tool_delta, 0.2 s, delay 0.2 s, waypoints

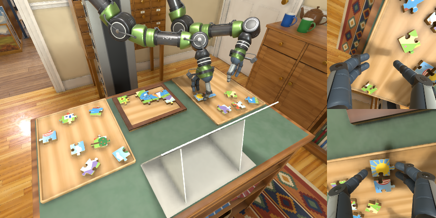R 188 546 712, 0 100 0, -42 0 91, 62, tips 0 -40 146, 12 39 147, -12 39 147. L 364 519 822, 0 100 0, -64 0 -77, 53, tips 0 35 145, 12 -35 147, -12 -35 147. Base. Camera 585, 1 68 74, 100 -2 0

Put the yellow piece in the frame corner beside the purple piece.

R500500508500500500501t500499500i500501500m500501500 L500500500500501500500t500499500i500501500m500500500 B500500500
